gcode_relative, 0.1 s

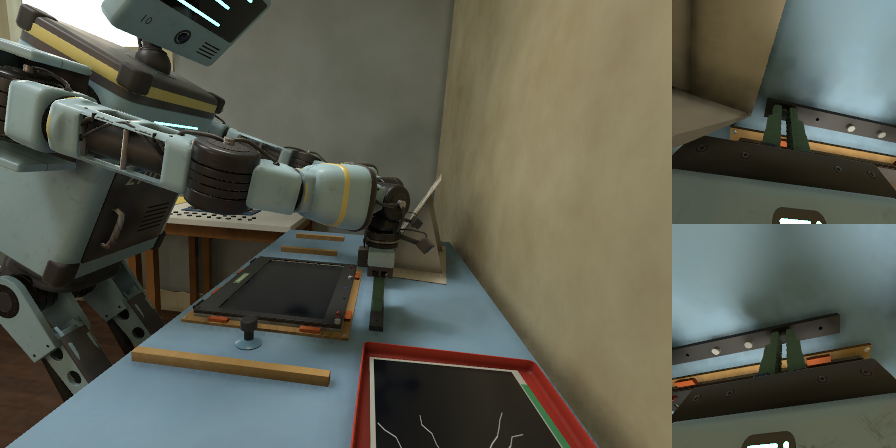R 625 -71 17, 0 0 -100, 0 -100 0, 8. L 627 129 17, 0 0 -100, 0 -100 0, 9. Base. Camera 619 -767 311, -12 97 -19, 99 13 5

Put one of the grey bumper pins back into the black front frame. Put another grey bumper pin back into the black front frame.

T1 G91 G1 X0.0 Y0.0 Z3.5 A0.0 B0.0 C0.0 S0.1
T2 G91 G1 X0.4 Y-0.1 Z3.2 A0.0 B0.0 C0.0 S0.0
